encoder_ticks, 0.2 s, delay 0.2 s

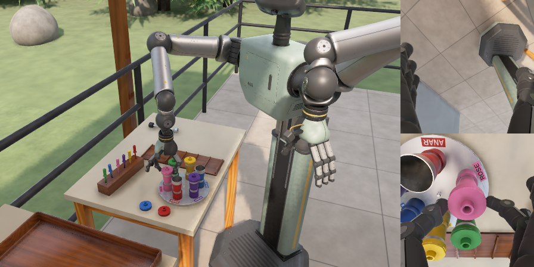R joints 102 22 -126 104 -57 3 -145, 489 -117 117, 1 0 -100, 71 -71 1, 46, tips 0 -33 145, 23 79 144, 0 31 146, -23 77 145. L joints 15 137 -6 125 -70 43 -146, 336 448 437, 0 0 -100, 0 -100 0, 126, tips 0 76 145, 23 -74 147, 0 -74 147, -23 -74 147. Torso joints 794. Base. Camera 974 967 974, -44 -74 -50, -86 50 1
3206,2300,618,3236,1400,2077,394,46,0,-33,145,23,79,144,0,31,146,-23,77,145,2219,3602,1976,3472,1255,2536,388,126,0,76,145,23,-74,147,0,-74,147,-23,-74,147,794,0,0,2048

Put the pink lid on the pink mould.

3205,2299,617,3236,1400,2075,394,50,0,-35,145,23,79,145,0,33,146,-23,78,145,2219,3603,1976,3472,1255,2536,388,126,0,76,145,23,-74,147,0,-74,147,-23,-74,147,794,0,0,2048
